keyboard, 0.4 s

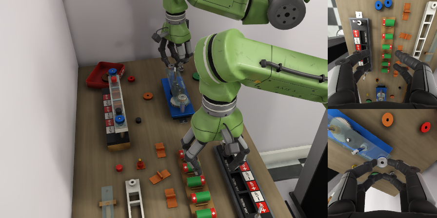R 21 593 907, 0 100 0, -70 0 72, 19, tips 18 -17 147, 18 18 147, -18 6 143, -18 -7 143. L 86 533 441, 0 100 0, -99 0 -17, 55, tips 18 36 146, 18 -36 146, -18 -36 147, -18 36 146. Base. Camera 683, -2 66 75, 100 3 0

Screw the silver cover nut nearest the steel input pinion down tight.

R> a3 w2 q12 x2 thumb 0 -11 4 index 0 19 7 middle 0 7 3 ring 0 -5 2
